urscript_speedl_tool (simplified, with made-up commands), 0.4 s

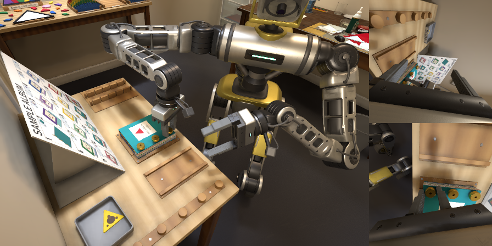R -33 527 503, 0 100 0, -53 0 -85, 30. L 83 440 374, -91 29 -28, -24 -95 -19, 110. Base. Camera 582, 3 70 71, 100 -4 0

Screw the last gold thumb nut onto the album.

right: speedl(in_tool([0.000, 0.000, 0.000, 0.00, 0.00, -0.82]), a=5)
right: rq_move(185)
left: speedl(in_tool([0.000, 0.000, 0.000, 0.00, 0.00, 0.00]), a=5)
left: rq_move(1)
set_base([0.000, 0.000, 0.000])
